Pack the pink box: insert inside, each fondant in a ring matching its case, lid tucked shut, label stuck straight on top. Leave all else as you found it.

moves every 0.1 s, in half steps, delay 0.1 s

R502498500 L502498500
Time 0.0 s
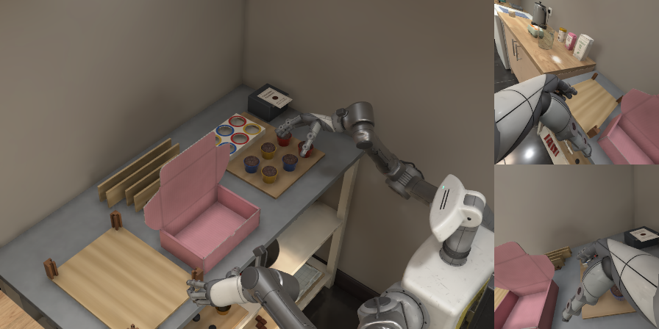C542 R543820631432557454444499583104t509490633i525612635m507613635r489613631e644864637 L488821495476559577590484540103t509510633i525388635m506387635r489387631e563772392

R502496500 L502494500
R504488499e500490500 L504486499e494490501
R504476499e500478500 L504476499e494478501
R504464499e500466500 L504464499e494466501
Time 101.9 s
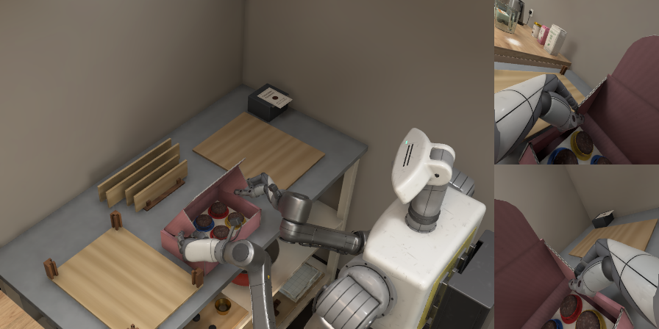C542 R504847600411543516518499598000t517539634i519557636m507549568r488547560e621865563 L466847552463543583592501540000t517459634i517441636m507452568r489454560e531866447

R497522495t501514495 L503520503t500486496
R497518495t501514495 L503516503t499486496
Rt501514496 L501512504t500486495
Rt501514496 Lt500486495
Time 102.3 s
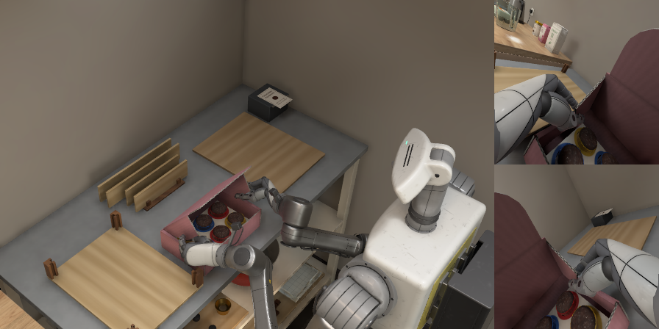C542 R504849600411543516518499598000t517539634i519557636m507549568r488547560e623866562 L466849552463543583592501540000t517459634i518441636m507452568r489454560e532866446

Rt501514496 Lt500486495
Lt500487496
Rt501511497i501486495 Lt500487496
Rt500504499i500495499 Lt500487496
Rt500499500i501500500 Lt500486496
Ri501501500 Lt500486496
Rt500499500 Lt500486496
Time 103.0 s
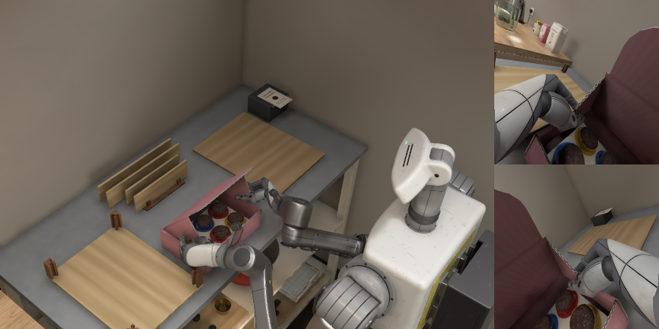C542 R504850600411543516517499599001t516537634i519560637m507549568r488547560e622866562 L466850552464543583592501540000t517459634i518441636m507452568r489454560e532866446

Rt500499500i500500499 Lt500487496
Rt500497500i500502500 Lt500487496
Rt499494500i499507499m500499504r500498503 Lt500487496
Rt499491500i498513498m500499506r500499505 Lt500487496
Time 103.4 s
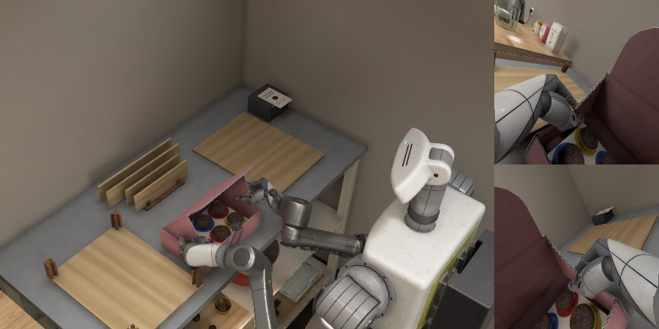C542 R503850600411544515517500599005t516534634i519563636m507548568r488547560e622866563 L466850552464543583592501540000t517459634i518441636m507452568r489454560e532866446

Rt498489500i497517497m500500506r500499506 Lt500487496
Ri497516497m500500503r501499506 Lt500487496
Ri498507500m500499506r501499505 Lt500487496
R506498499t500499500i500499502m500499505r501498504 Lt500487496
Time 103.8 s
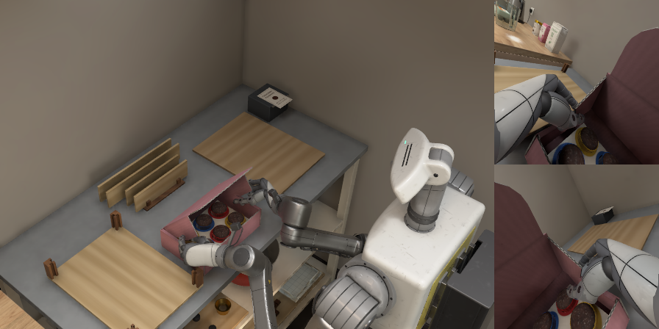C542 R503850600411544515516500599024t514524634i515581633m507548575r489545568e622866563 L466850552464543583592501540000t517459634i518441636m507452568r489454560e532866446

R521498485t500501500i501495502m499500505r500499503e518502498 Lt500487496
R540494470t500502500e535506492 Lt500487496
R558480460508494498500 Lt500487496
R568462455518486496500m500500501 Lt500487496
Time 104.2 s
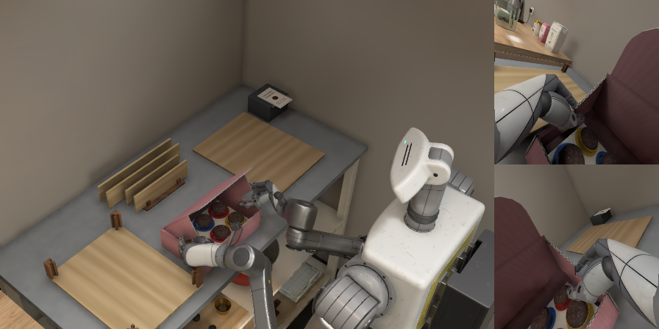C542 R510849594411544514515498599020t514525634i516577635m506547579r489544571e629867561 L466850552464543583592501540000t517459634i518441636m507452568r489454560e532866446

R570438459529478493500e567492533 Lt500487496
R567418464539472491500e566478562 Lt500487496
R555410464546466487500e554468582 Lt500487496
R538412462548464487500e537460588 Lt500487496
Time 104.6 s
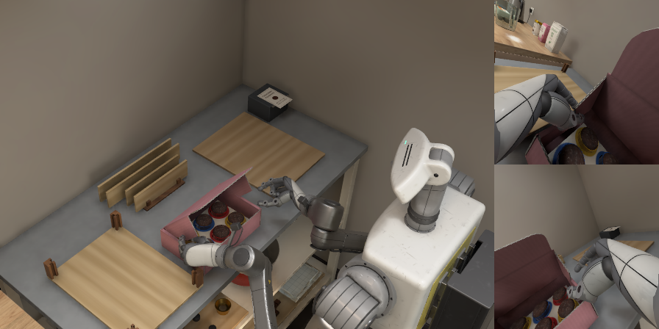C542 R523834586412547510496473596020t514525634i517576635m507547580r489544571e642863571 L466850552464543583592501540000t517458634i518440636m507452568r489454560e532866446

R511422458549464488500e509456588 Lt500488496
R485428454549464488500e482452589 Lt500488496
R466436451549462488500e457450588 Lt500488496
R453440449549462488500e441444588 Lt500488496
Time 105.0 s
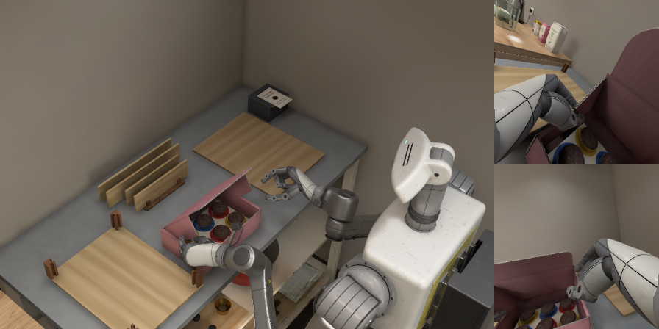C542 R522820577415552505471444578020t514525634i517576635m507547580r489544571e639854588 L466850552464543583592501540000t517458634i518441636m507452568r489454560e532866446

R447444451550464486500e430436584 Lt500488496
R445442449550464486500e425426582 Lt500488496
R444444445549462488500e420418579 Lt500488496
R440448444549462488500e415410574 Lt500488496
